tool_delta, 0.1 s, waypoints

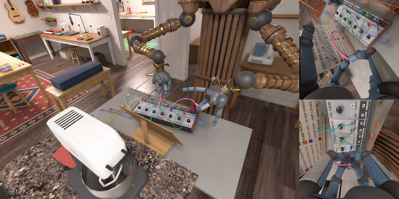R 47 651 953, 10 99 -5, 95 -8 32, 4, tips 0 -11 177, 14 0 179, 0 13 178, -10 0 178. L 233 594 698, -59 75 29, 56 11 82, 4, tips 0 12 163, 130 0 169, 0 -11 164, -130 0 170. Base. Camera 879, -5 59 80, 100 9 0

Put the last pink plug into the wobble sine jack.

R528492584506510466496t501525482i455503462m505459467r539501467 L578552475501524484496t500487489i497500502m500520483r503500501 B500500500
